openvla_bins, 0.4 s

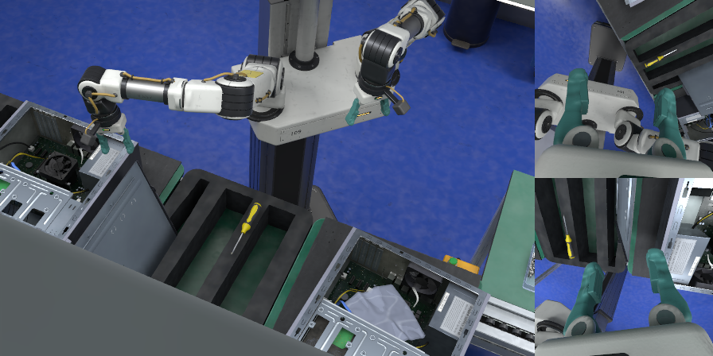R -368 -75 1716, 12 72 69, -99 1 16, 47. L 223 -142 1553, -3 60 80, -93 27 -24, 72. Camera 2534, 3 -60 -80

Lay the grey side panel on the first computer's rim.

114 183 138 114 171 155 166 128 128 128 128 128 128 255
